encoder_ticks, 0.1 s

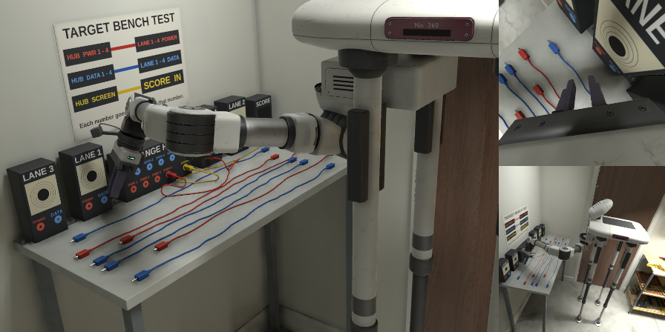R joints -71 102 93 101 -75 -86 -95, 763 259 934, 20 39 -90, 89 -46 0, 25. Torso joints 610. Base. Camera -333 999 1450, 61 -71 -35, -77 -63 -7
1245,3206,3109,3203,1199,1065,968,25,610,0,0,2048

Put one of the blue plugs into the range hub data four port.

1248,3197,3128,3127,1200,1049,931,25,610,0,0,2048
